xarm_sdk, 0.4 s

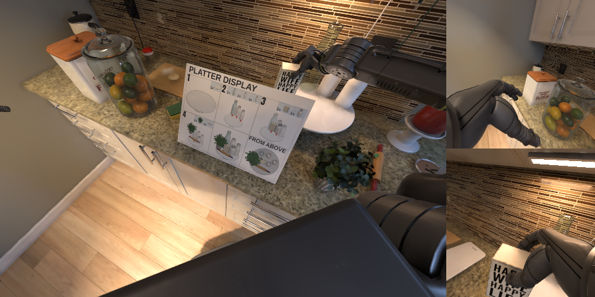R 565 -429 248, 48 28 -83, 77 -59 24, 40, tips 13 10 104, 20 62 105, 6 62 106, -8 36 47, -18 35 43. L 584 371 316, 49 -62 -61, -81 -58 -6, 74, tips 12 4 105, 20 -83 106, 5 -83 106, -8 -34 55, -18 -32 50. Base. Head -19 55. Camera 121 -23 574, 53 -18 -82, -32 -95 0
right.set_servo_cartesian([565.0, -429.0, 247.8, 163.7, -29.8, 60.8])
right.set_gripper_position(422)
right.move_thumb(13.2, 9.6, 104.4)
right.move_index(20.0, 62.4, 105.2)
right.move_middle(5.5, 62.1, 105.6)
right.move_ring(-8.2, 36.1, 47.0)
right.move_little(-18.4, 35.0, 42.9)
left.set_servo_cartesian([583.8, 370.7, 315.7, -174.6, -52.0, -58.7])
left.set_gripper_position(783)
left.move_thumb(12.4, 4.0, 104.8)
left.move_index(19.9, -82.8, 105.6)
left.move_middle(5.2, -82.7, 105.7)
left.move_ring(-8.3, -33.7, 55.3)
left.move_little(-18.3, -32.4, 49.7)
base.move(0.0, 0.0, 0.0)
head.move(-18.9, 55.4)

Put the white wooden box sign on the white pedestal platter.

right.set_servo_cartesian([536.2, -507.5, 227.1, 164.3, -29.2, 47.1])
right.set_gripper_position(270)
right.move_thumb(14.6, 33.3, 99.6)
right.move_index(18.6, 51.7, 103.3)
right.move_middle(5.1, 51.2, 102.5)
right.move_ring(-8.3, 35.5, 47.4)
right.move_little(-17.9, 34.2, 43.5)
left.set_servo_cartesian([583.3, 370.4, 316.1, -174.5, -52.0, -58.8])
left.move_index(19.8, -83.7, 105.5)
left.move_middle(5.2, -83.0, 105.6)
left.move_ring(-8.4, -34.0, 54.7)
left.move_little(-18.1, -32.4, 49.6)
base.move(-0.2, -0.1, 0.0)
